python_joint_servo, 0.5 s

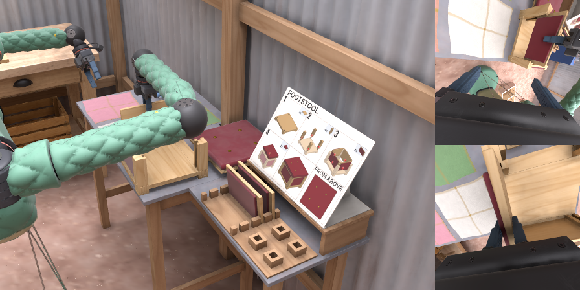R joints 98 11 -92 99 97 -88 90, 677 189 197, 1 0 -100, -5 -100 0, 21. L joints 85 94 -76 124 -54 70 -151, 550 437 251, 13 -64 -76, -1 -77 64, 110. Torso joints 591. Base. Camera 69 -1431 1103, 42 74 -53, 87 -49 1
right.servo_j([1.717, 0.200, -1.602, 1.720, 1.700, -1.540, 1.571])
right.gripper.move(0.021)
left.servo_j([1.486, 1.642, -1.330, 2.170, -0.945, 1.220, -2.635])
left.gripper.move(0.110)
torso.move(0.591)
base.move(0.000, 0.000, 0.000)

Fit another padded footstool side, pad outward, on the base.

right.servo_j([1.704, 0.201, -1.611, 1.724, 1.686, -1.531, 1.573])
right.gripper.move(0.000)
